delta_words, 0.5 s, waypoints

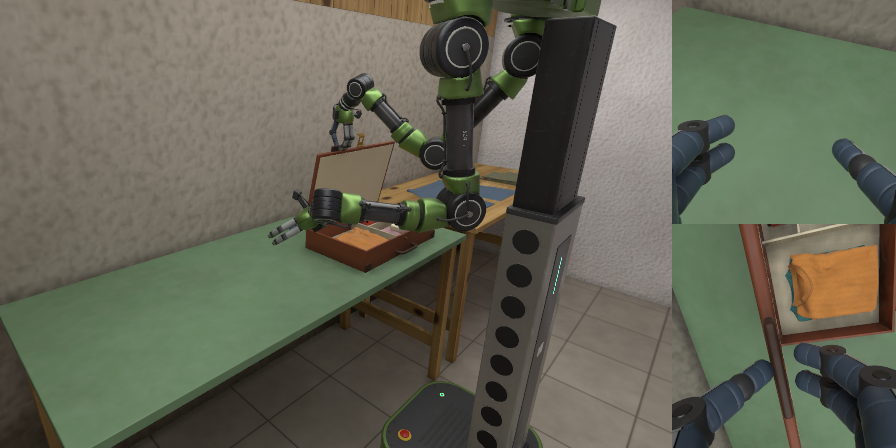R 20 254 1524, -8 99 8, 67 11 -73, 15, tips 0 -17 145, 12 16 147, -12 16 147. L -141 435 1081, -71 59 38, 49 2 87, 74, tips 0 46 146, 12 -45 147, -12 -45 147. Base. Camera 665, 1 35 94, 100 -2 0

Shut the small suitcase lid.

R right 40 down 19 near 36 tipaway 3 tipleft 3 open 1t500499500i500500500m500499500 L right 0 tipaway 0 open 1t500500500i500500500m500500501 B500500500
